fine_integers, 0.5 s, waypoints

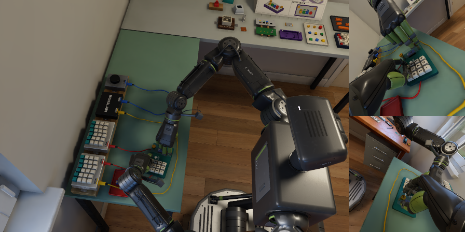R 416 -149 57, -1 6 -100, 22 97 5, 21, tips 15 29 124, 23 65 125, 7 65 125, -10 40 66, -21 39 60. L 508 -63 13, -1 -10 -99, 6 99 -10, 0, tips 33 -78 94, 29 -109 122, 6 -40 64, -10 -38 59, -22 -38 55. Base. Camera 379 390 1140, 3 -55 -84, -99 -12 4
41595,-14886,5739,-3427,-31049,-866,2079,1546,2898,12407,2346,6491,12468,668,6463,12499,-969,4029,6563,-2138,3912,5985,50841,-6347,1280,-973,-31329,1645,0,3311,-7799,9444,2865,-10934,12186,570,-4010,6436,-1007,-3768,5857,-2222,-3784,5450,0,0,0

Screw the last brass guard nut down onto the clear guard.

41910,-14876,5614,12128,-28614,-870,2038,1537,2954,12407,2344,6430,12467,670,6457,12501,-978,4043,6566,-2121,3908,5992,50658,-6251,-368,-946,-31396,618,0,3296,-7888,9446,2682,-10264,12401,570,-4012,6437,-1024,-3759,5886,-2201,-3789,5443,3,13,2
